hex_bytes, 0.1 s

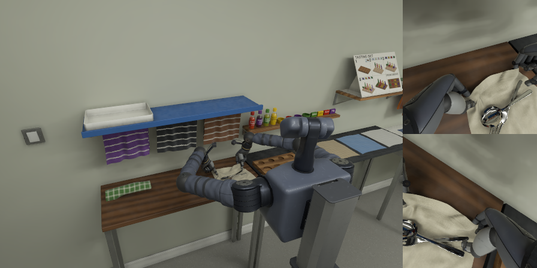R 250 940 1365, 2 89 -45, -32 43 84, 16, tips 15 25 124, 15 68 125, 6 44 74, -10 40 66, -22 39 60. L 87 938 1299, 60 77 -19, 26 -42 -87, 0, tips 12 -42 125, 17 -52 126, 6 -45 63, -10 -43 56, -22 -42 51. Base. Camera 1816, 0 45 89, 100 1 0

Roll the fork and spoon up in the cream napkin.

7F98027FC800800800D5F800800800800800800800800800800800800800800800800800800800800800FFF800800800800800800800800800800800800800800800800800800
